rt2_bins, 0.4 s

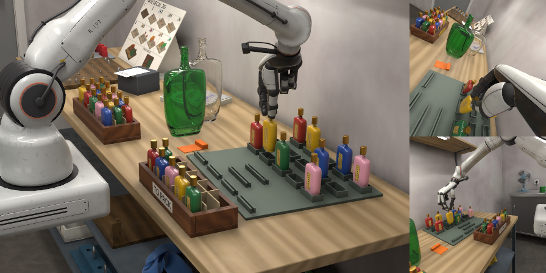R 734 161 164, 1 0 -100, 34 94 1, 5, tips 21 53 176, 34 77 178, 9 81 178, -14 58 81, -31 59 73. Base. Camera -211 -1328 742, 42 84 -35, 89 -45 0

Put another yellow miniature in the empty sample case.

0 50 118 138 131 127 135 255 129 128 128 128 128 128 128 127 127 128 130 127 128 129 128 128 128 128
